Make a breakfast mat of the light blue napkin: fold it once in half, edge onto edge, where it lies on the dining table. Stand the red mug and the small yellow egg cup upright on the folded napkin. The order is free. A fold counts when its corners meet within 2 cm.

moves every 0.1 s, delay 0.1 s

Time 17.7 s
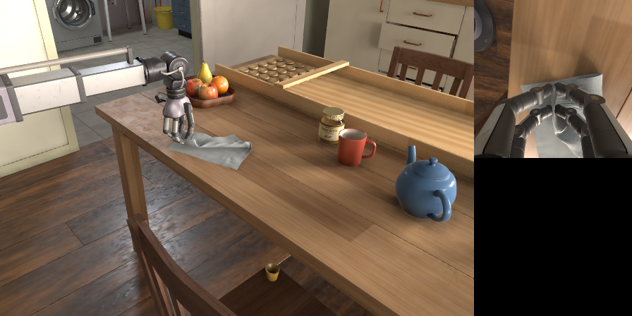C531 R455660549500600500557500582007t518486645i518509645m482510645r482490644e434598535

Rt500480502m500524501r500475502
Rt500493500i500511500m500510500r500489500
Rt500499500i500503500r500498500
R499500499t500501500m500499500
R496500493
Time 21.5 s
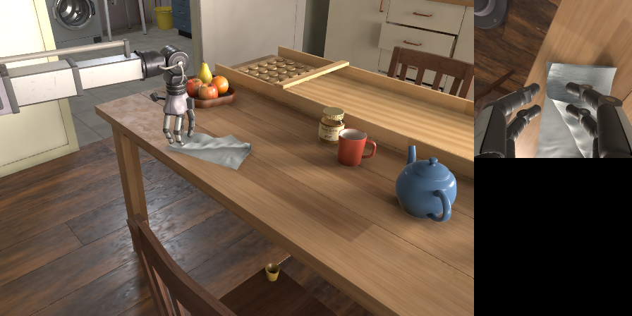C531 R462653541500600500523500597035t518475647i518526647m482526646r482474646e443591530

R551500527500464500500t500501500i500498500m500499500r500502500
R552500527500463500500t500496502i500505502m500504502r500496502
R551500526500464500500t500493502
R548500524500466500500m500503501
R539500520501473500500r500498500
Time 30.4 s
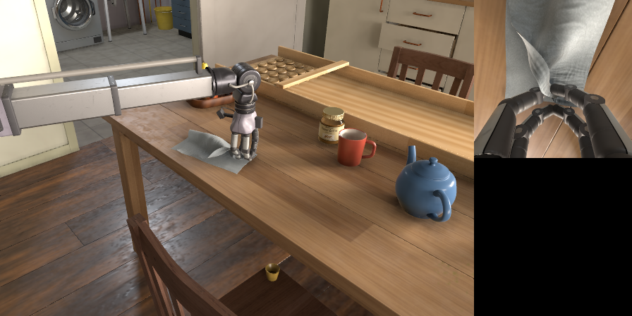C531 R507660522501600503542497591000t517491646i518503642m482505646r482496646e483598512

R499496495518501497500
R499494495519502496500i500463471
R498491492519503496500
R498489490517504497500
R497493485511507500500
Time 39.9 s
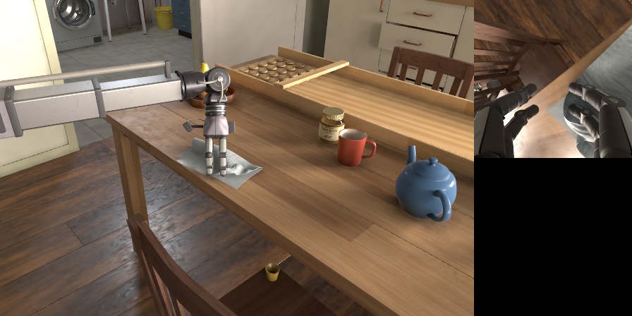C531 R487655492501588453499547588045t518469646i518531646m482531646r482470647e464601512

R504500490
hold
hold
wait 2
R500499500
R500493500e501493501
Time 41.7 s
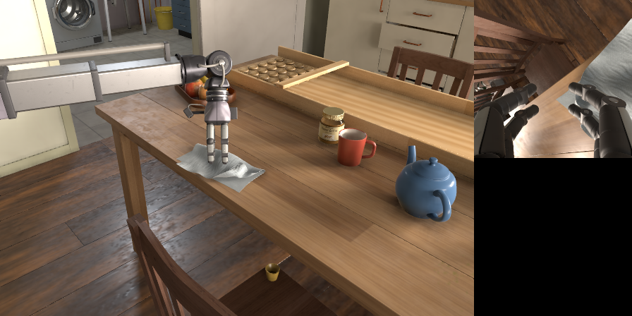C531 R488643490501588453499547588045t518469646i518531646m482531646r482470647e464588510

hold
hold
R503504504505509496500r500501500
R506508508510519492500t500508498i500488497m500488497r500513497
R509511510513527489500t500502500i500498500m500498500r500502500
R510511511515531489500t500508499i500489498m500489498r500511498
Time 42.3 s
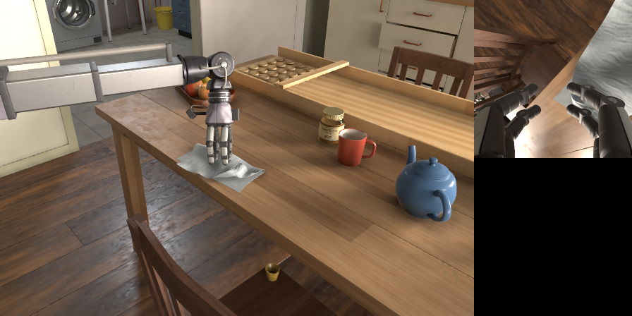C531 R490646493500593463523536590035t518474646i518524645m482525645r482476645e467588507

R511510512516533490500t500498501i500504501m500503501r500496501
R511509513517534491500i500504501
R510507513517535493500
R510505512517536495500
R511503513516536497500
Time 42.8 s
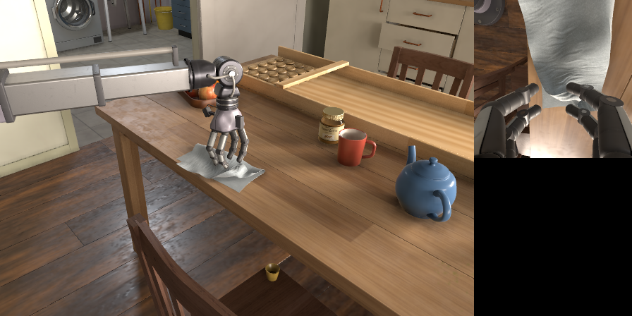C531 R496650500500600491575506565040t518472646i518528646m482527646r482473646e472588498

R511501513516535499500
R510499513516535502500
R510497512516534503500
R509496511514529504500
R507496508512523504500
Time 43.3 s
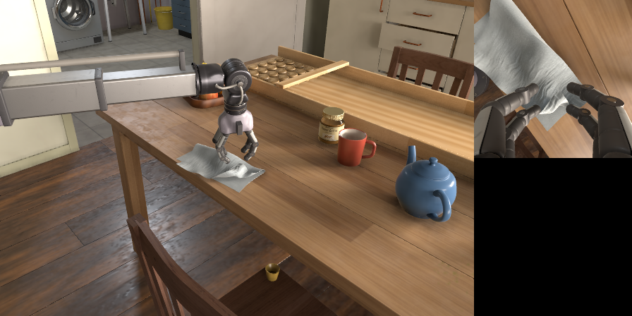C531 R501649507500598518599498512040t518472646i518528646m482528646r482473646e477588490

R504497504507513503500
hold
R500499500500501500500
hold
hold
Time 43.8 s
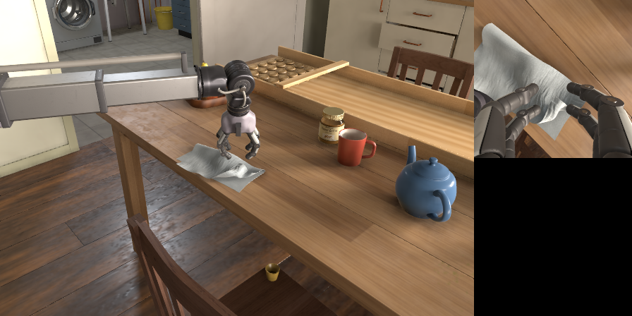C531 R502648508500597524600500500040t518472646i518528646m482528646r482473646e478588488

R503500500
R506500500
hold
R502500500
hold
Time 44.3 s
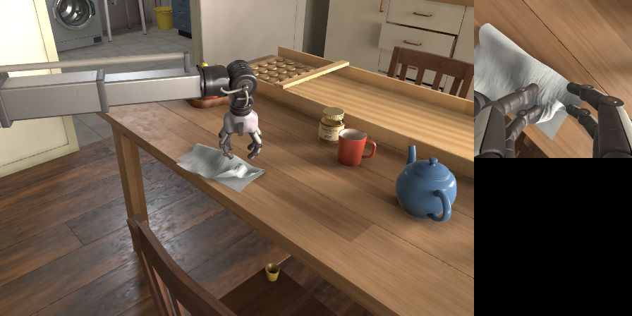C531 R504648509500597524600500500040t518472646i518528646m482528646r482473646e479588488

hold
R500503500
R500509500e500509500
R500517500e500517500
R500520500e500520500
R500518500e500518500
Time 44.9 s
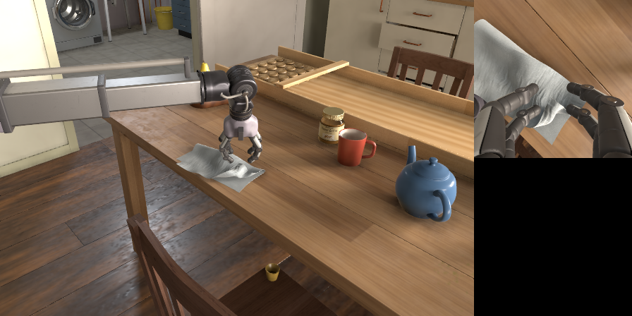C531 R504654509500597524600500500040t518472646i518528646m482528646r482473646e479594488

R500510500e500510500
hold
hold
Rt500501500i500499500m500499500r500501500
Rt500505500i500495500m500496500r500505500
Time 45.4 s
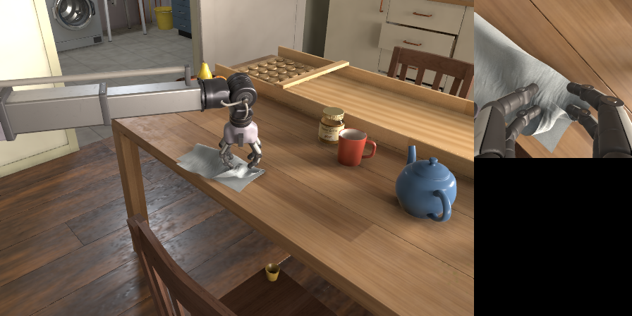C531 R504656509500597524600500500040t518472646i518528646m482527646r482473646e479596488

hold
Rt500505500i500495500m500496500r500505500
Rt500505500i500495500m500496500r500505500
Rt500505500i500495500r500505500
Rt500505500i500495500m500496500r500505500
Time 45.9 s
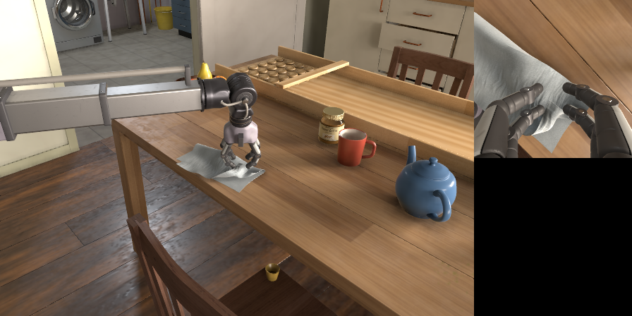C531 R504656509500597524600500500024t518481646i518520646m482522646r482480646e479596488

Rt500505500i500495500m500496500r500505500
Rt500505500i500495500r500505500
Rt500505500i500495500m500496500r500505500
Rt500505500i500495500r500505500
Rt500505500i500495500m500496500r500505500
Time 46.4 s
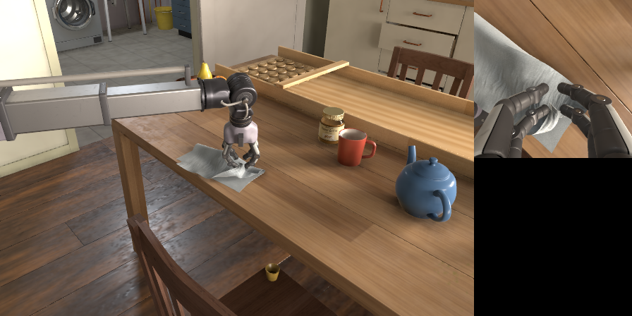C531 R504656509500597524600500500008t518489646i518513647m482517646r482487647e479596488

Rt500505500i500495500m500496500r500505500
Rt500505500i500495500m500496500r500505500
Rt500505500i500495500m500496500r500506500
Rt500505500i500495500m500496500r500505500
Rt500505500i500494500m500496501r500506500
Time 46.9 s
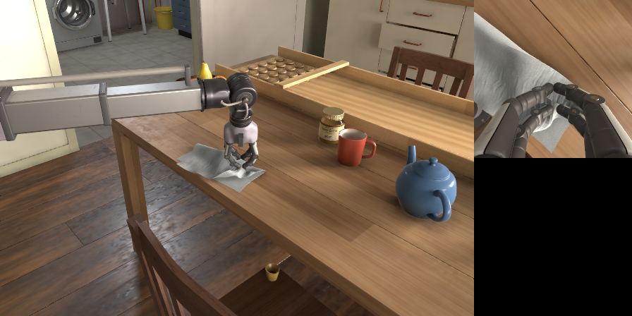C531 R504656509500597524600500500000t518495647i518508648m482511646r482495647e479596488

Rt500505499i500493499m500496500r500505499
Ri500492499m500495500
Ri500492498m500493499r500504499
hold
Rm500492499r500504499
Rm500492498
Rt500506498i500490496m500493497r500508497
Rt500510496i500484493m500488494r500514494
R500499500t500514493i500478489m500483491r500520490
R500495500t500516491i500476487m500480489r500521488e500495500
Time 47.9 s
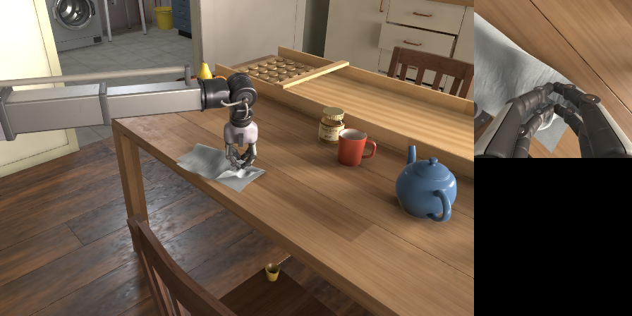C531 R504656509500597524600500500000t518495648i518506649m482507648r482496648e479596488

R500488500t500516492e500488500
R500484500e500484500
R500486500e500486500
hold
hold
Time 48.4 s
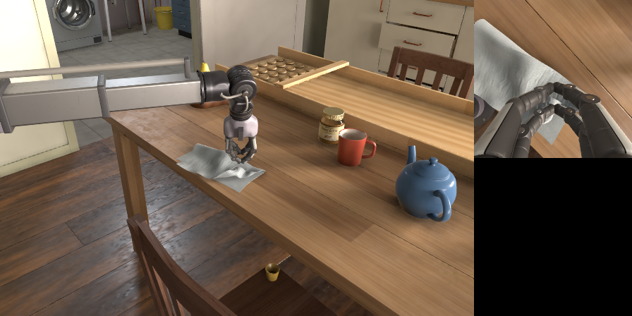C531 R504651509500597524600500500000t518496648i518506649m482507648r482497648e479591488

Rt500499499i500498498m500498499r500499499
Ri500499498m500499499r500498499
Ri500499498
Rt500502498i500496498m500496498r500503498
Rt500504498i500494497m500494498r500506497
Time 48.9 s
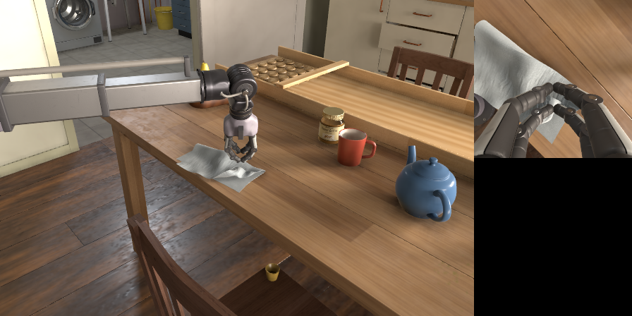C531 R504651509500597524600500500000t518494647i518507647m482506647r482494647e479591488

hold
Rt500497499i500501498m500501499r500499499
Rt500485500i500513500m500513500r500486500
Rt500478500i500521500m500521500r500479500
Rt500482500i500519500m500519500r500481500
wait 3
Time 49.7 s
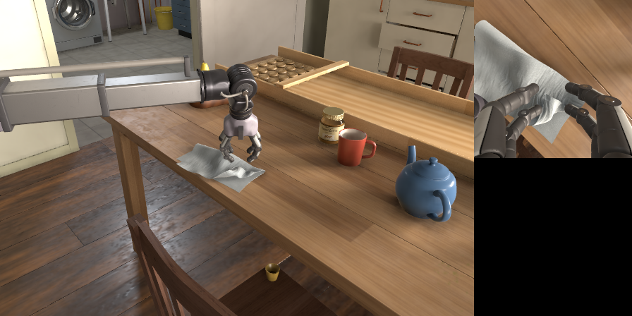C531 R504651509500597524600500500040t518472646i518528647m482527647r482473647e479591488

Rt500501500
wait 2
R494501507498494499500i500499500
R488502514496488497500
R483502520495484496500
R482502520495483497500
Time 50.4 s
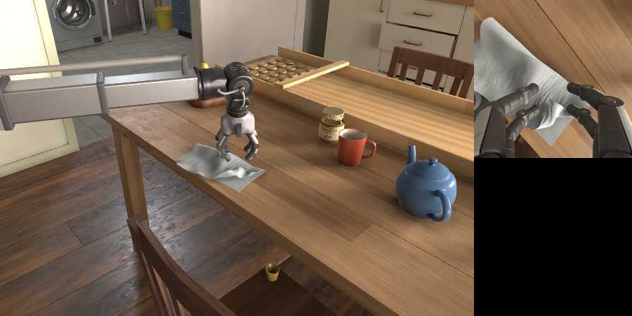C531 R500651513500598520599497514040t518472646i518528647m482528647r482472647e475591494

R482502521495483497500
R482502521495483497500
R482501520495483498500
R482501520495482498500
R482501521495482498500
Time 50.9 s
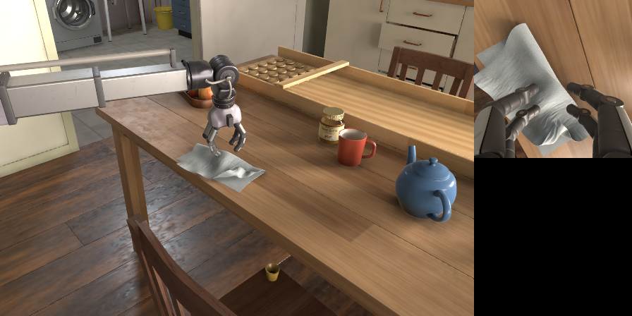C531 R490652523500599511590495543039t518472646i518528647m482528647r482472647e467591508

R482501520495483499500
R482501520495483499500
R483501520495483499500
R483500519495484499500
R486500516496487500500
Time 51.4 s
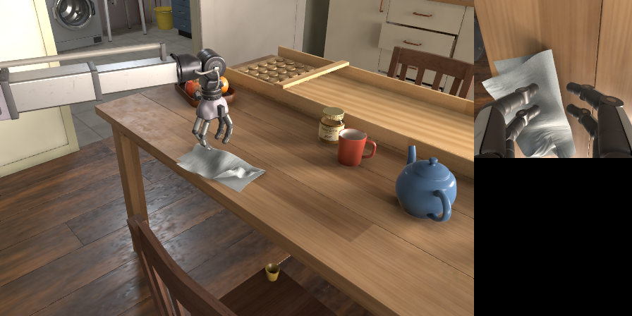C531 R481652533500600502573498568039t518472646i518528647m482528647r482472647e459591521

R491500510498492500500
hold
hold
hold
R500502500
R500509500e501509501
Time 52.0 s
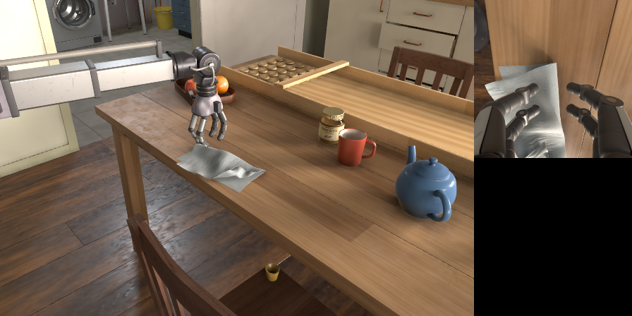C531 R479653536500600500568500574039t518472646i518528647m482528647r482472647e457591524

R500517500e501516501
R500520500e501520501
R500517500e501517501
R500509500e501509501
hold
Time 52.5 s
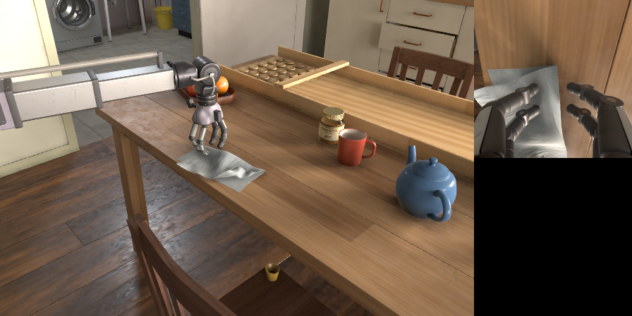C531 R479660536500600500568500573039t518472646i518528647m482528647r482472647e457599524

hold
hold
hold
R502500504500502500500
R504500509500504500500
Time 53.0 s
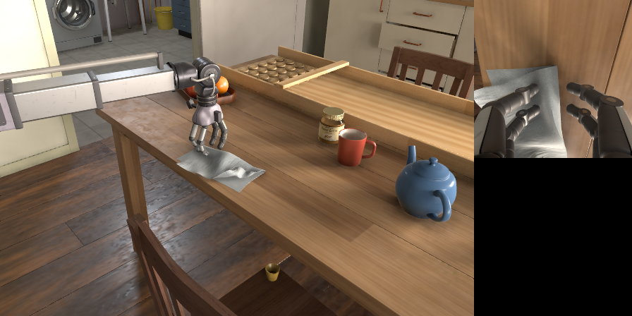C531 R479660536500600500568500573039t518472646i518528647m482528647r482472647e457599525

R506500512500505500500
R505500512500506500500
R505500511500506500500
R505500511500505500500
R504500507500503500500
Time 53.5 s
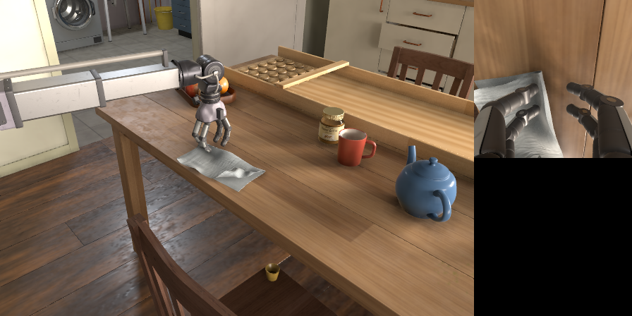C531 R482660542500600500575500566039t518472646i518528647m482528647r482472647e460599530

hold
hold
hold
R501500503500501500500
R502500505500502500500
R503500507500503500500
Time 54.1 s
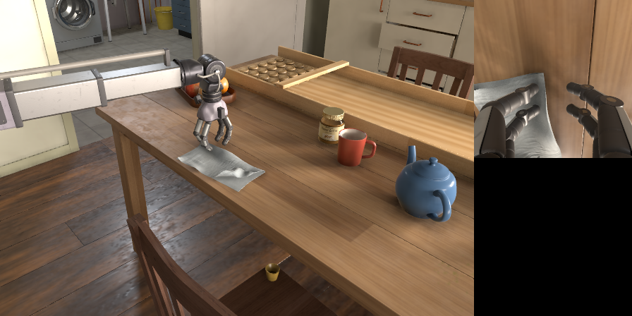C531 R483660543500600500576500564039t518472646i518528647m482528647r482472647e461599532

R503500507500503500500
hold
hold
R500500500
hold
hold
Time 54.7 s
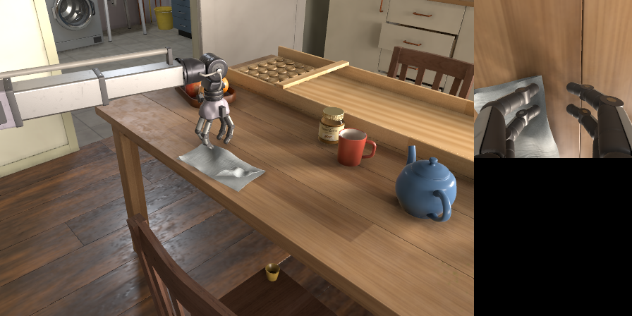C531 R484660546500600500578500562039t518472646i518528647m482528647r482472647e461599534

R500502500
R500504500
R500504500
R500502500
hold
hold
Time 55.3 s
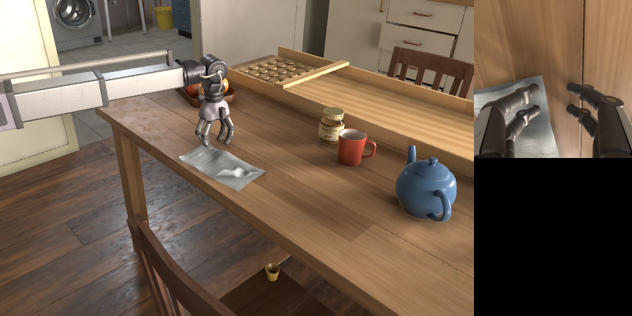C531 R484661545500600500578500562039t518473646i518528647m482528647r482472646e462600534

R498501507500499500500
R496501514500498500500t500499501
R495501519500497500500
R495501520500496500500
R495501520501496500500r500500501
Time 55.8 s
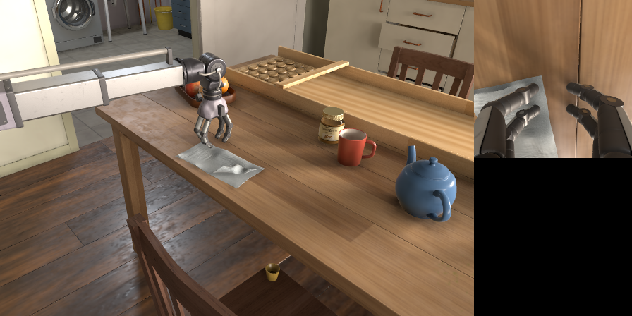C531 R482661551499600499576501565040t518472647i518528647m482528647r482472646e461600539

R494501521501497499500t501499500
R494501521501497499500
R494501521501497499500
R495501519501497499500
R495501517501497499500
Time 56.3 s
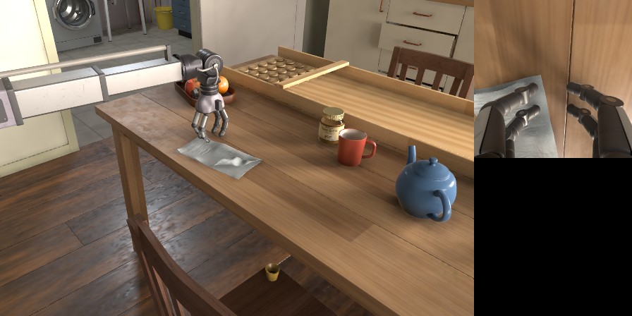C531 R479661561500600499572501569040t519471646i518528647m482528647r482472646e458600548

R497501512
hold
R501501502501500500500t500500501
hold
hold
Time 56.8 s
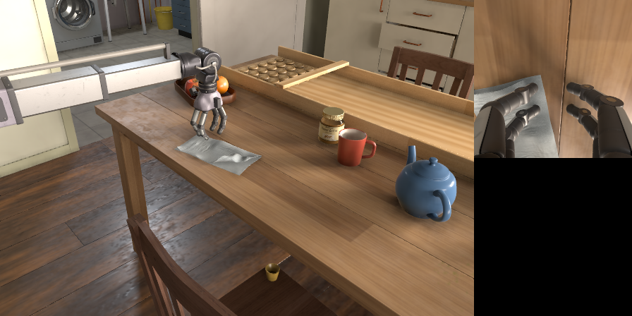C531 R478661564499600499571501571040t519471647i518528647m482528647r482472647e458600550

R500500501t499501500
R500497501e498496499
R501490501e498490499
R501481500t500501500e499482499
R500474500e499477499
R500469500r500500499e499475500
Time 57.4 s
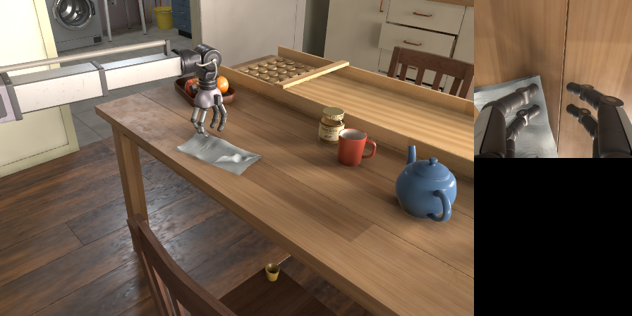C531 R478656564500600500571500571039t518472647i518528647m482528647r482472647e457593550

R500470500e499476500
R500470500e499476500
R500470500e500477500
R500469500e500476500
R500469500e500476500
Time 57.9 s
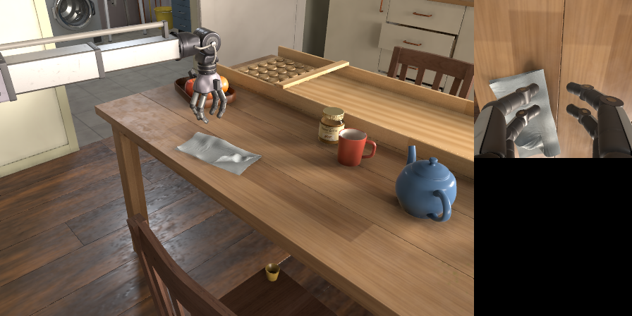C531 R478644564500600500571500571039t518473647i518528647m482528647r482472646e457581550

R500471500e500477500
R500473500e500477500
R500478500e500478500
R500486500e500486500
hold
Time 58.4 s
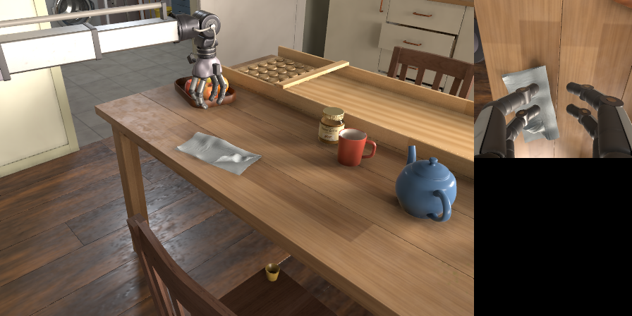C531 R478632564500600500571500571039t518473647i518528647m482528647r482472646e457570550

hold
hold
hold
R511500495500507498500t500497499i500503500m500503500r500497500
R523500491500515496500t500491499i500509500m500508500r500492500
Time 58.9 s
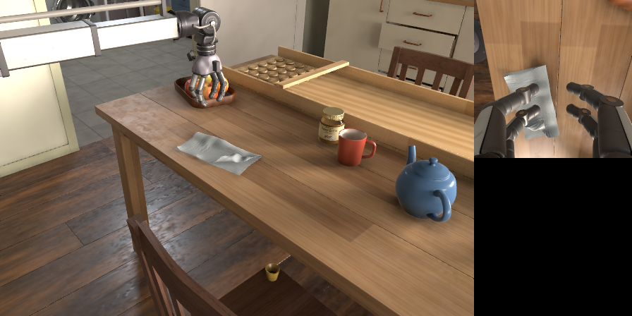C531 R479631563501600500573499568040t518472647i518528647m482529647r482471646e458570550

R537500485501523495500t500486500i500514500m500513500r500487500
R546499482502529493500t500484500i500517500m500517500r500483500
R552499480503532492500t500484500i500517500m500517500r500483500
R553498479503533492500r500488500
R553498479504533492500
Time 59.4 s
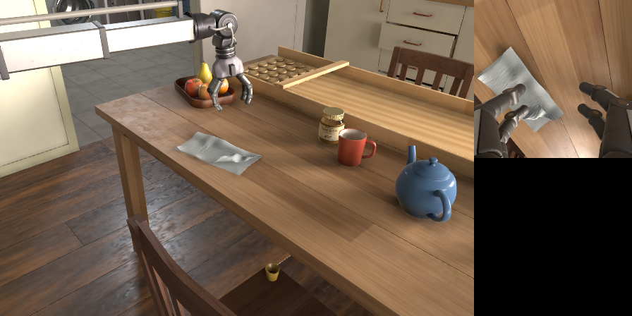C531 R502631555512599500596488526085t518449646i518550647m482550647r482450647e473570542

R552497479505533492500
R552497480507533492500
R552496479508533492500
R552496479508532492500
R552495479509532492500
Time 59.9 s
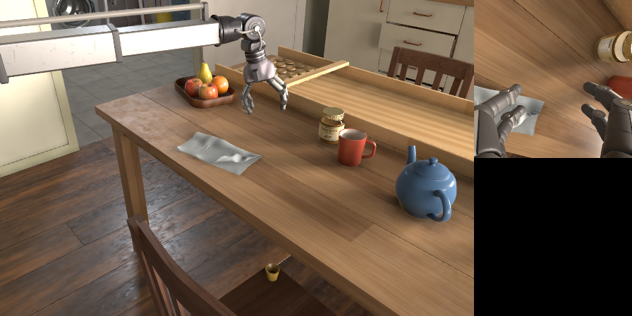C531 R530629544526597501591476467088t518448646i518552647m482552647r482448647e491570533

R552495480510532492500
R553494479511532491500
R553494479512532492500
R552493480512531492500
R552493480513530492500
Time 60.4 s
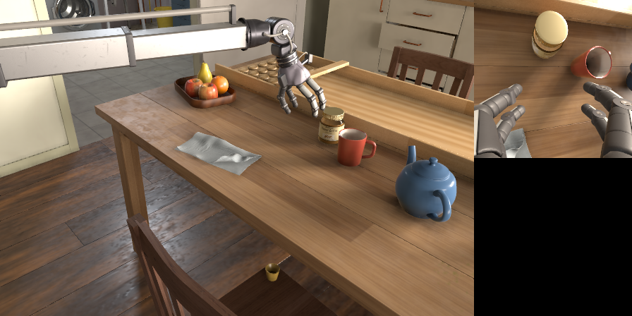C531 R557626533539592501555477420088t518448646i518552647m482552647r482448647e509570524

R552492480514530492500
R550492479515529492500
R547492481515527493500
R538494485512521494500
R528495489509515496500
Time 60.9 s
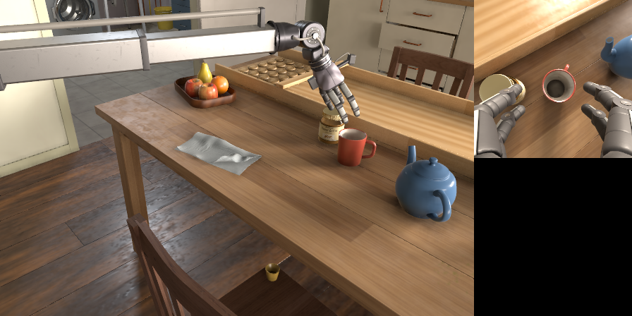C531 R581623524551586501510496401088t518448646i518552647m482552647r482448647e526570515

R514497495505508497500
R505498498
hold
hold
R503501499
R505501498
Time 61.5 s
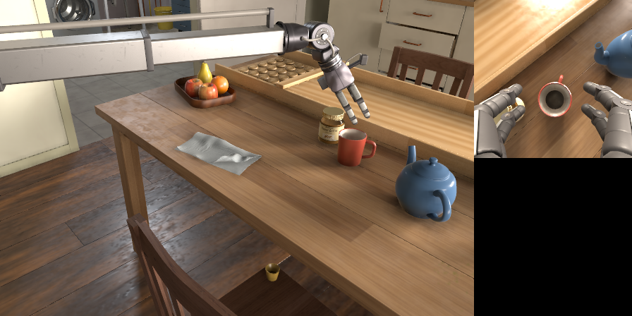C531 R585622522553585501502500400088t518448646i518552647m482552647r482448647e529570514

R505500498
R502500499
hold
hold
hold
R500504500e500504500
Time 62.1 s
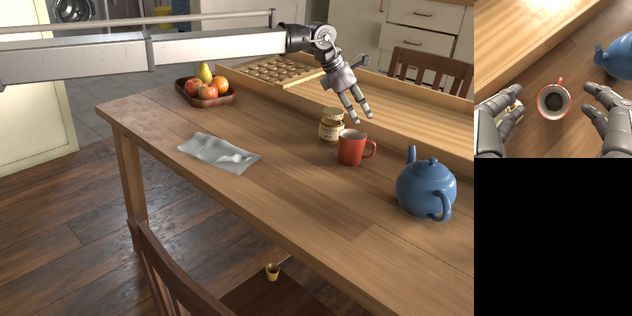C531 R587622522553585501503500400088t518448646i518552647m482552647r482448647e530570514

R500511500e500511500
R500520500e501519500
R500527500e503523500
R500532500e505524501
R500530500e504524501
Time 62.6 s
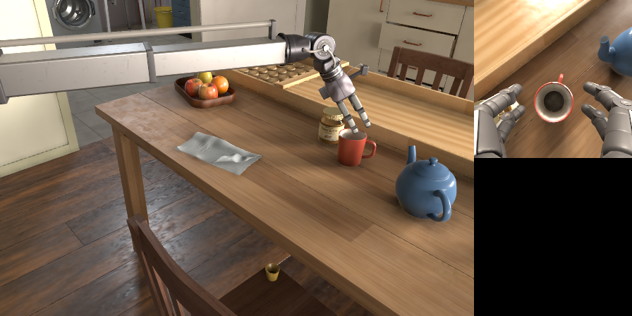C531 R587632522552586501503500400088t518448646i518552647m482552647r482448647e531579514

R500528500e502523500
R500528500e501524500
R500528500e501523500
R500527500e500524500
R500521500e497523500
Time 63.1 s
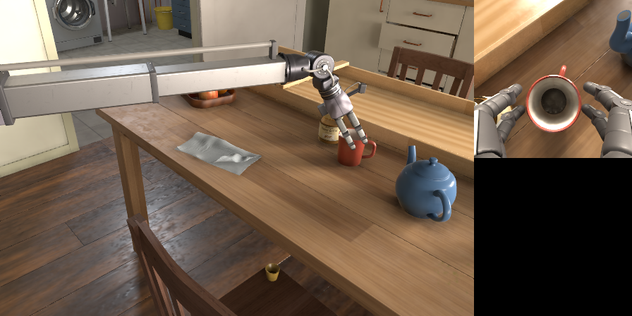C531 R587644522552586501503500400088t518448646i518552647m482552647r482448647e531592514

R500513500e497515500
hold
hold
hold
hold
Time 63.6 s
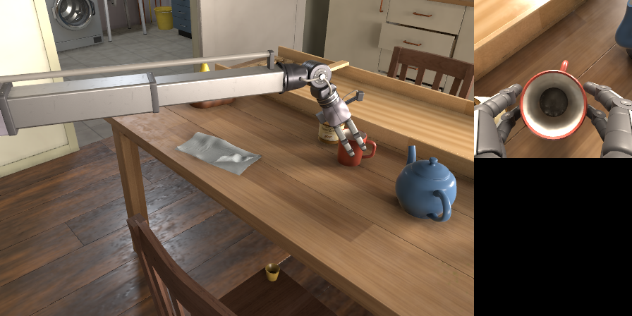C531 R587648522553585501502500400088t518448646i518552647m482552647r482448647e530595514

Rt500502500m500499500r500501500
Rt500510500i500494500m500494500r500506500
Rt500514500i500488500m500488500r500512500
Rt500510500i500488500m500488500r500512500
Ri500488500m500488500r500512500
Rt500492500i500499500m500499500r500501500
Rt500504500i500484498m500483498r500516498
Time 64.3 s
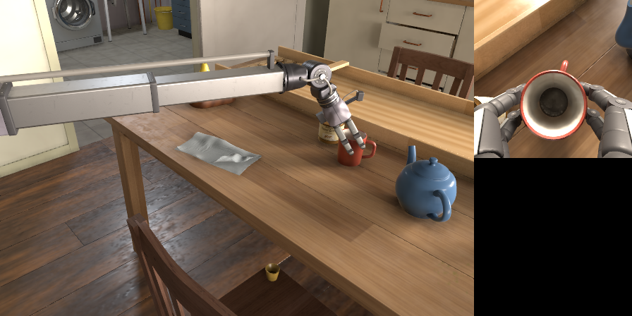C531 R587648522553585501502500400067t518458647i518541647m482542647r482459647e530595514

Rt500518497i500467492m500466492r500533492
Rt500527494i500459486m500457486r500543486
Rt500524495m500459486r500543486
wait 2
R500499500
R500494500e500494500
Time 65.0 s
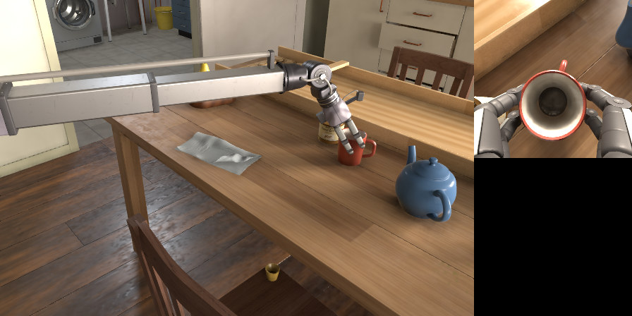C531 R587648522553585501503500400061t518460646i518538646m482539647r482460646e530595514

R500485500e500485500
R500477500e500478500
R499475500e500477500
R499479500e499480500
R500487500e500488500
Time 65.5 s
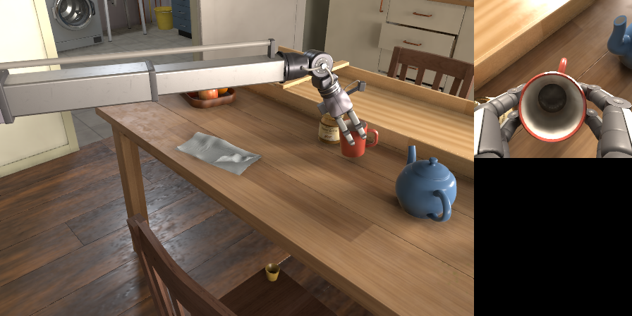C531 R587638522553585501502500400059t518461646i518536646m482538646r482460646e530586514

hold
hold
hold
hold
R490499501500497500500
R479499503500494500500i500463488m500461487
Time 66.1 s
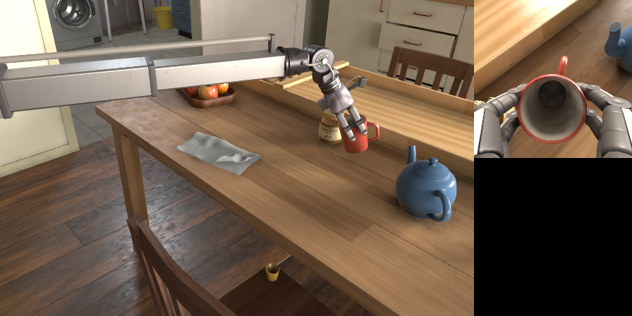C531 R587637522553585501503500400059t518461646i518536646m482537646r482460646e529585513

R466499505500490500500
R458499507500488500500
R451499508500485500500
R447499509500484500500
R444499509500483500500
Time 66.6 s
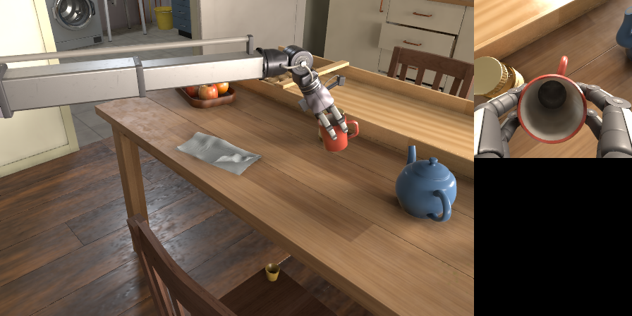C531 R567637525552585512523500403059t518461646i518536646m482537646r482460646e509585510

R444500510500483500500
R446500509500483501500
R445500510500482501500
R446499509500483500500
R445499509500483500500
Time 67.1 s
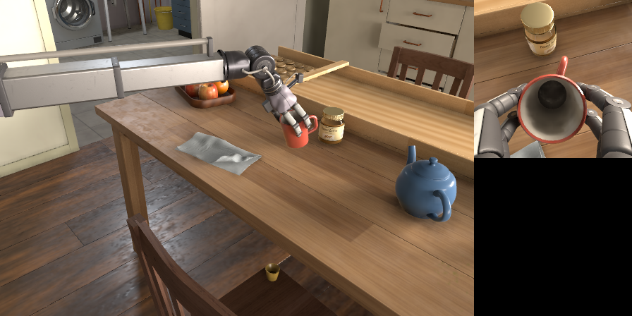C531 R539637531546585527551500414059t518461646i518536646m482537646r482460646e485585506

R445500509500483501500
R445500509500483501500
R447499509500483500500
R446499509500483500500
R446499509500483500500
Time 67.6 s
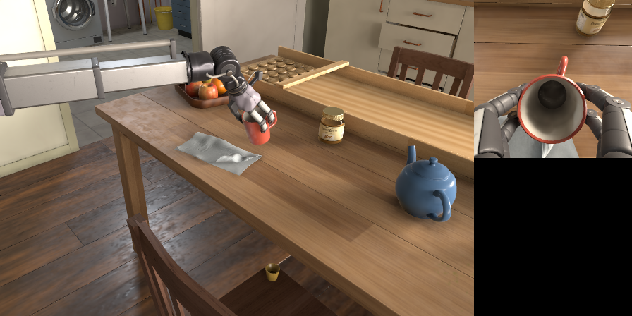C531 R511637536536585539575499433059t518461646i518536646m482537646r482460646e463585503

R445500510500483501500
R446500510500483501500
R447500509500483501500
R452499508500485500500
R458499507500487500500
